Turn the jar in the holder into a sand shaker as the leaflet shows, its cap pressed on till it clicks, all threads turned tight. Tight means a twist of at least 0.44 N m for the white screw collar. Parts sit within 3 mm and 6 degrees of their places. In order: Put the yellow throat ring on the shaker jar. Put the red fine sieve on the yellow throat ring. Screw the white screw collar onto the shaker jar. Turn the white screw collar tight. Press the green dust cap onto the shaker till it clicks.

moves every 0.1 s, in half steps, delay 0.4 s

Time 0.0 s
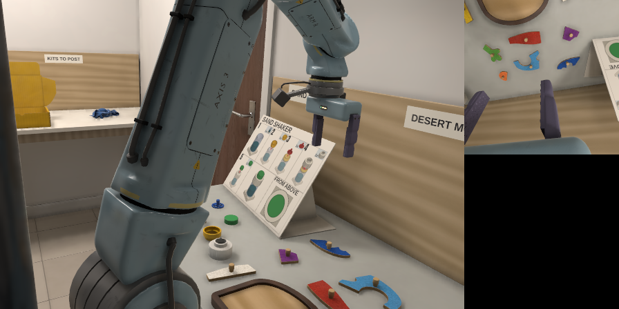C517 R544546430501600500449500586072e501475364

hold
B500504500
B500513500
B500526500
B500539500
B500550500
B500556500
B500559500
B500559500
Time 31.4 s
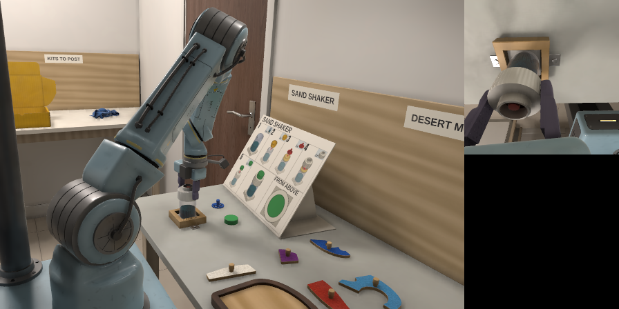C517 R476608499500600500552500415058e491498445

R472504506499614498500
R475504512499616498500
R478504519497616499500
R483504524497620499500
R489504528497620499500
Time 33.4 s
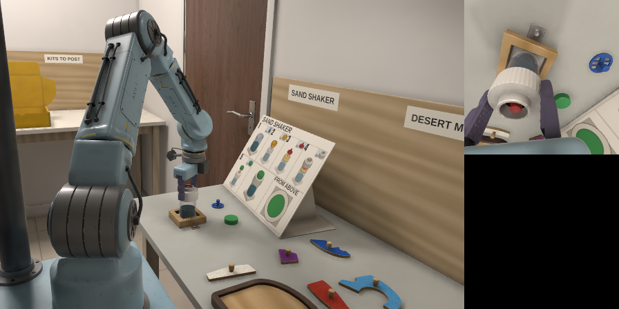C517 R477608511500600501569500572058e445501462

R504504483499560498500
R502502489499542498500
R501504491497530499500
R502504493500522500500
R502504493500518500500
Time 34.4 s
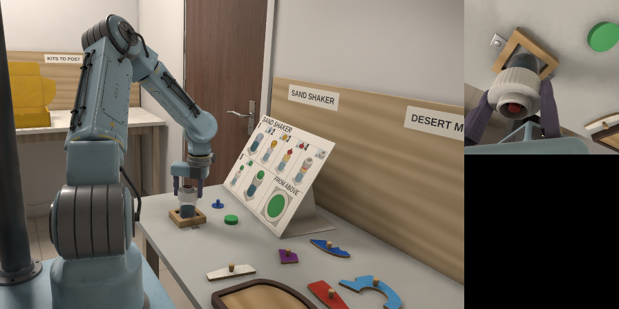C517 R480608504499600500598501482058e434504464

R500502496498516501500
R500502494498518501500
R500502496500516500500
R500500500500498500500
R501500502
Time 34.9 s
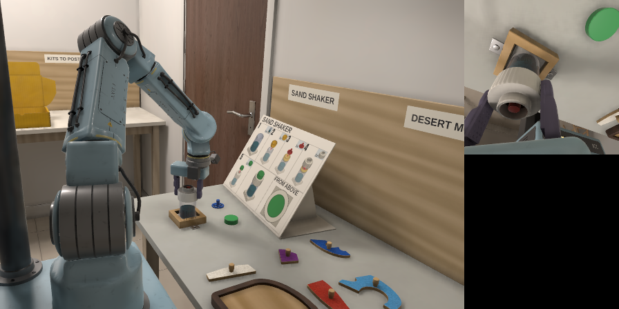C517 R479608503500600500595500469058e432505464

hold
hold
hold
R500500500500498500512
hold
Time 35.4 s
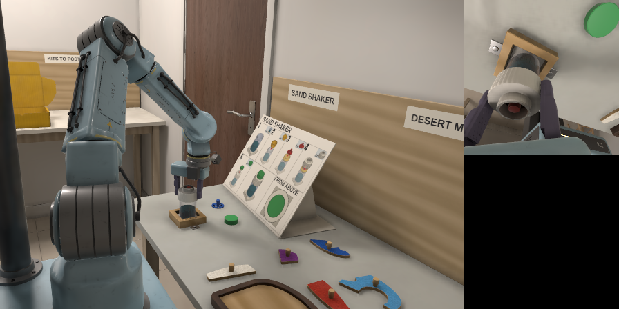C517 R479608503500600500595500468058e432505464

hold
hold
hold
R502496499
R506488498
R510474498
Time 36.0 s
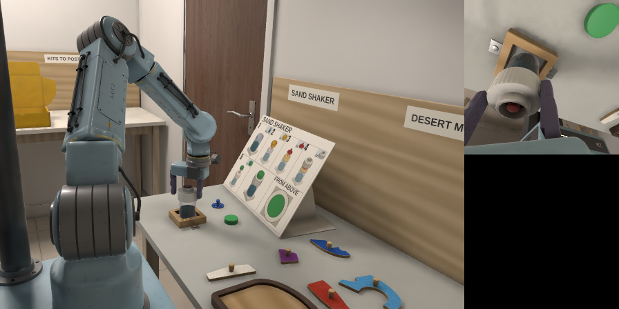C517 R479608503500600500595500469070e432505464

R513460501500498500500
R524446501500494500500
R539442502500492500484
R562468504500490500500
R577506505498488501500
R579538504498486501500
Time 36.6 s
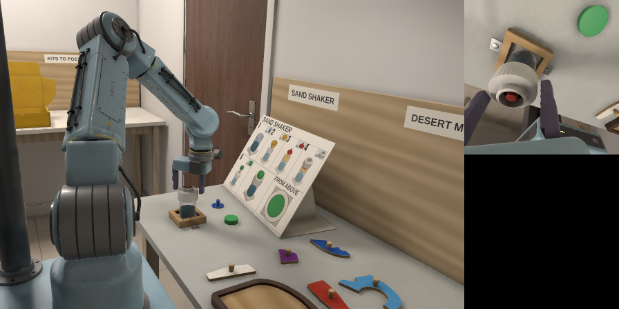C517 R482601503500600500595500470070e433500460

R570554503500486500500
R563566501502486499500
R555570502502486499500
R541562501500488500500
R527550503500490500500
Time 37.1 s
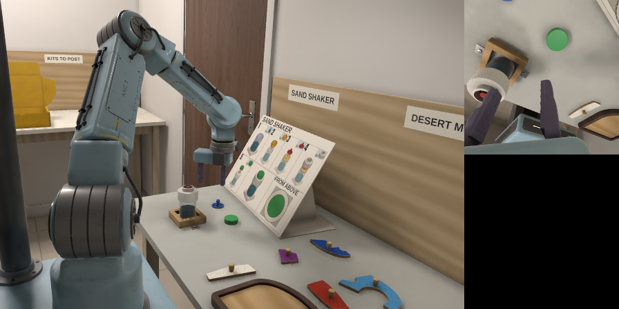C517 R500600504500600500598500481054e448504465

R513534501500492500500
R507520502500494500500
hold
hold
hold
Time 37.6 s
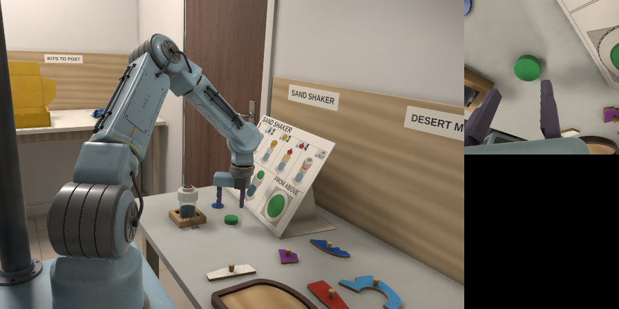C517 R511617504500600500600500492054e459514472

R500500500
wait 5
R498514501
R498528501
R498534501
R497530499
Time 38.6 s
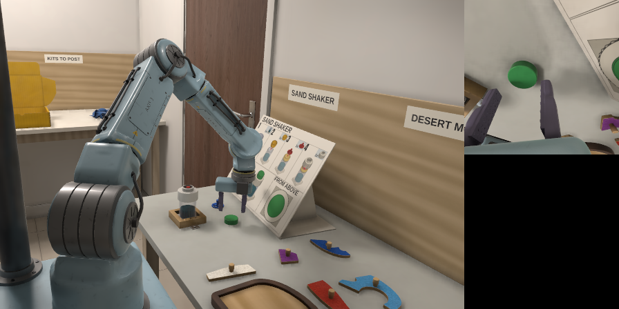C517 R512618505500600500600500494054e459515472

R494520500
R494512500500498500482
R494504500
R496502500
hold
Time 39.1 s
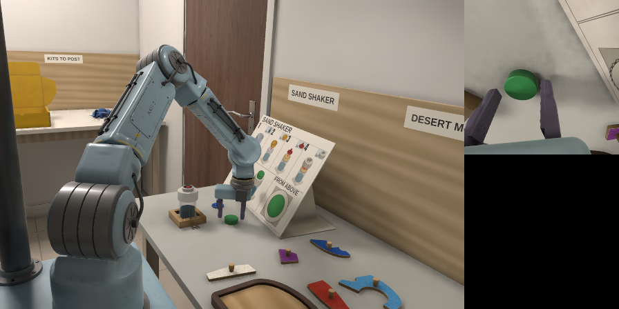C517 R511625505500600500600500494054e460519475

hold
R494484500
R487466501500500500490
R478446500
R472434500
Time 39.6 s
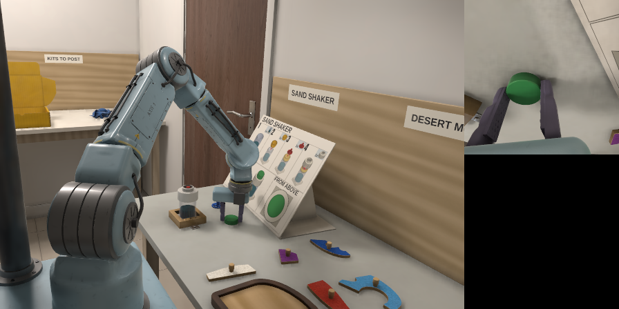C517 R510626505500600500600500494041e460519475

R460424501
R449420502
R441426502
R434434500
R423444500
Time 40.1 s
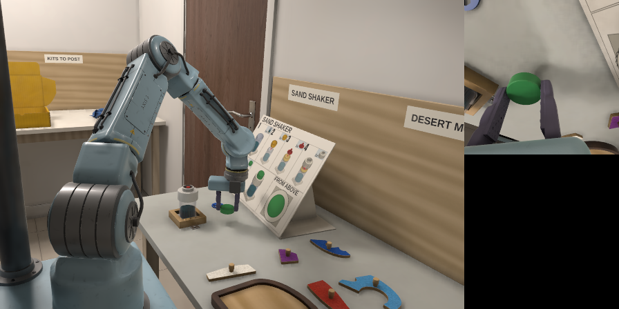C517 R505613505500600500600500494040e452509469

R419458501
R432482501
R452504499
R475514501
R490514502
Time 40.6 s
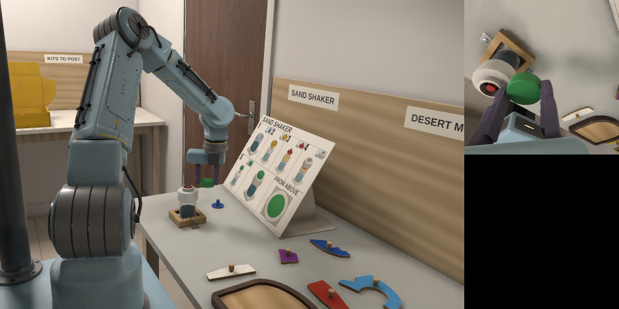C517 R484594505500600500600500494040e437497458

R498510501
hold
hold
hold
R502508499
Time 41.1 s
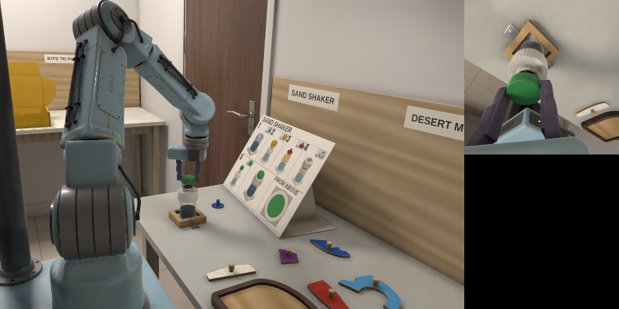C517 R477596505500600500600500494040e433498457

R502514499
R500518500
R500516500502500499500
R500514500
R500510500
R500510500
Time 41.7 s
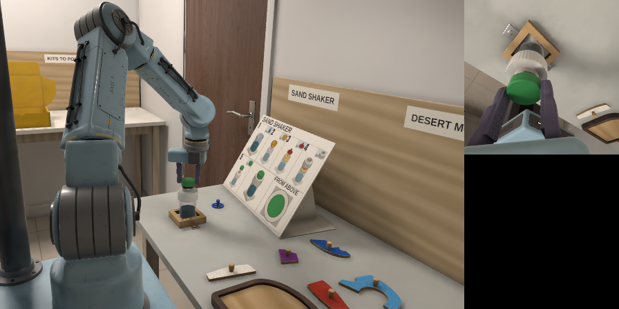C517 R478599505500600500600500494040e433499459

R500506500
hold
hold
R500502500499500498513
hold
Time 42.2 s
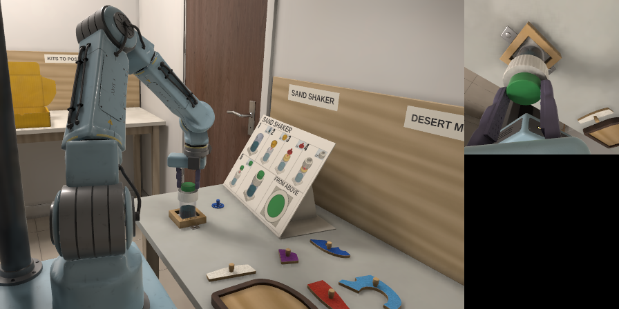C517 R478602505500600501600500494040e433500460

R500502500500500500500
hold
R503492501
R504480500
R496476500
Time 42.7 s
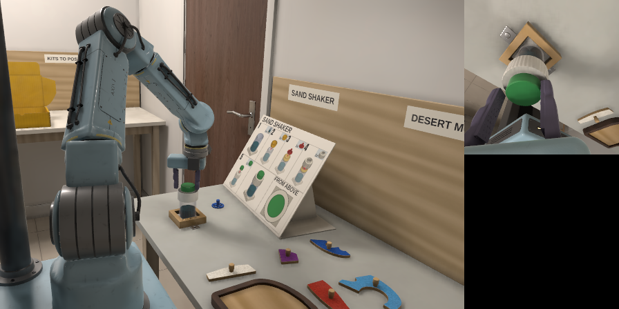C517 R478602505500600500600500494053e433500460

R481482501
R473490502
R468500502
R473508502
R486516501
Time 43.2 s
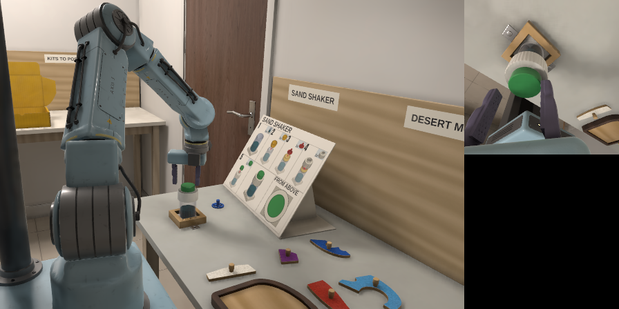C517 R475598505500600500600500494053e432498458

R496520500
R499520498
R499526498
R499534498
R499534498
